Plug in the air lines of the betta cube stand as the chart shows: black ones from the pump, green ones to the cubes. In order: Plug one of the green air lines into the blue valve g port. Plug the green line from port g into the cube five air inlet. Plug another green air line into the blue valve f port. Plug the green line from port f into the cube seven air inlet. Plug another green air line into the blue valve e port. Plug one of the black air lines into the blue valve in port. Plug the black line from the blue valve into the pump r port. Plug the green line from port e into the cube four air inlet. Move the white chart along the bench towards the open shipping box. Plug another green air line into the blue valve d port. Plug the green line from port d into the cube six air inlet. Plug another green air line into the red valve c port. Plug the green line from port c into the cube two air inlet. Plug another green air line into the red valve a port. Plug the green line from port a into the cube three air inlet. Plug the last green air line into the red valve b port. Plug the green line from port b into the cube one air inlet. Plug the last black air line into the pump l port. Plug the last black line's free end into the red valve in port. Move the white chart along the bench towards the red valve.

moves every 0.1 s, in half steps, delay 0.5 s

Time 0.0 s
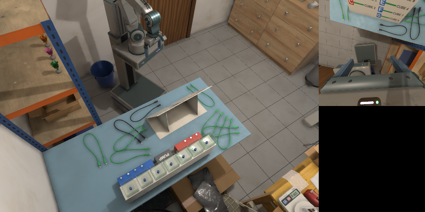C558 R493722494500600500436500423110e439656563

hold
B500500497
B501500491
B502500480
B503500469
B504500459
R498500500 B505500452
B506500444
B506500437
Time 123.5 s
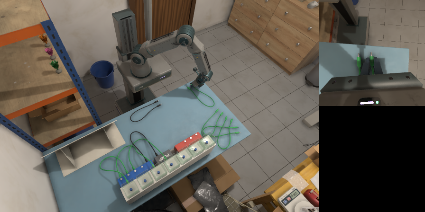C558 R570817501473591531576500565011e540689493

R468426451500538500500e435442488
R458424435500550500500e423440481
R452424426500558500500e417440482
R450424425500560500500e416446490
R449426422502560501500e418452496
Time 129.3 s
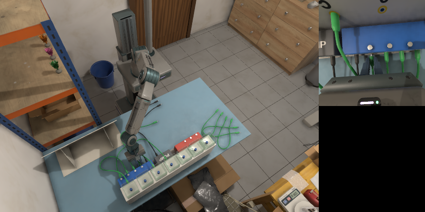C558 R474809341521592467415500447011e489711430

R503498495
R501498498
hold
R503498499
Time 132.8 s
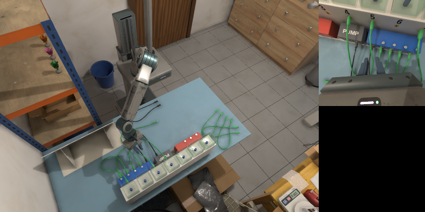C558 R476784359531592475439500421020e487685446

R531534602501440498500e493486514
R523546595501430498497
R518554591503426499500
R516556586502428501500
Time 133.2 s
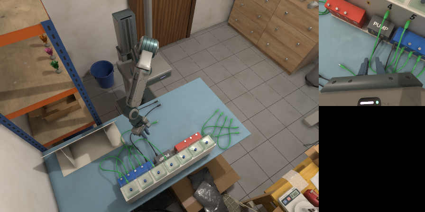C558 R488783383536592484461499408020e488674459

R512560572500440500500
R506562552501454498500
R504552529501474498500
R501538512500490500500
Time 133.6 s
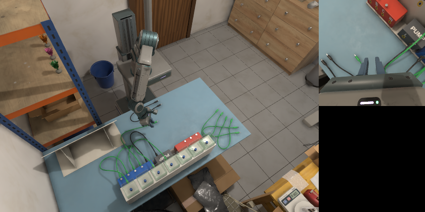C558 R494791404540592501505499400017e487673459

R500520504
hold
hold
hold
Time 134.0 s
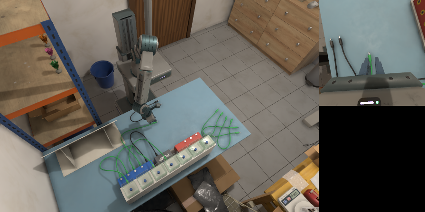C558 R497803417537591518544500410017e487678454

R502514501501498503500
R501530503501496503500e512520484
R501540503499496502500e510526478
R499538502
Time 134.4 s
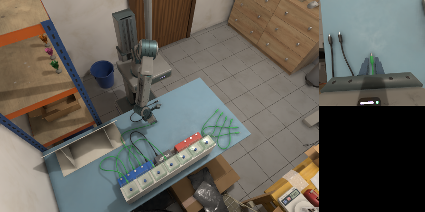C558 R497807418536591518546499411017e487679452

R499530502
R500520500
R500510500
hold
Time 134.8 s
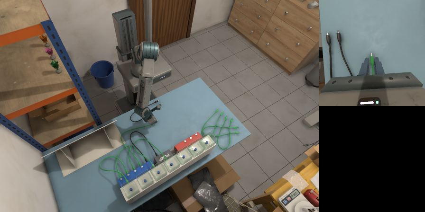C558 R497812418535592519548500412017e489682449

hold
R500502500500500500483
hold
R501502498
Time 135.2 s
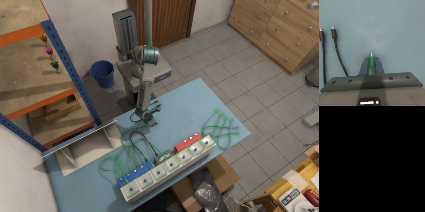C558 R497817419535592519548500412017e489685447

hold
hold
R501490498
R502476496
R498456486500508500500
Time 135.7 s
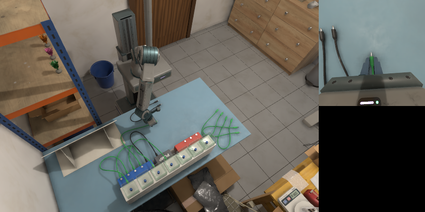C558 R497817419535592519548500412011e489685447

R492440470500518500500
R486426447500530500500
R481422429500542500500e499474526
R478422416500548500500
R479424410500550500500
